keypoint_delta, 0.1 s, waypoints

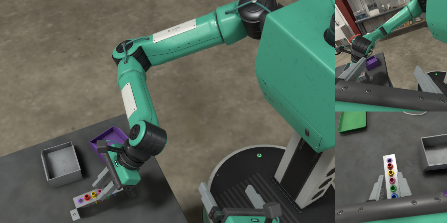R -171 976 492, -61 74 -29, -42 0 91, 28. L 133 804 404, -29 28 91, 90 41 16, 110. Camera 1058, 0 79 61, 100 0 0

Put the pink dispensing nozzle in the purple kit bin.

R501500500491500518507500483 L500500500
